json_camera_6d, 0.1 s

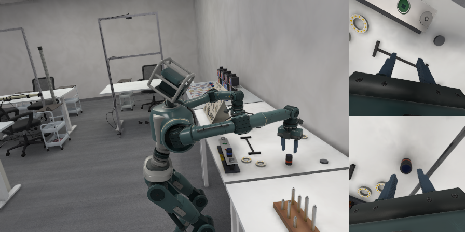R 606 176 1319, 11 94 32, 71 15 -68, 49. L 397 76 1559, 10 94 32, -20 -30 93, 49. Base. Camera 747, -11 -94 -32
{"right": {"position": [0.606, 0.176, 1.319], "rotation": [0.690, -0.310, 0.654, 0.714, 0.149, -0.684], "gripper": 0.049}, "left": {"position": [0.397, 0.076, 1.559], "rotation": [-0.974, 0.162, -0.159, -0.202, -0.297, 0.934], "gripper": 0.049}, "base": [0.000, 0.000, 0.000]}

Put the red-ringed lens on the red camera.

{"right": {"position": [0.607, 0.179, 1.320], "rotation": [0.674, -0.313, 0.669, 0.730, 0.142, -0.669], "gripper": 0.049}, "left": {"position": [0.420, 0.062, 1.605], "rotation": [-0.945, 0.196, -0.262, -0.310, -0.279, 0.909], "gripper": 0.049}, "base": [0.000, 0.000, 0.000]}
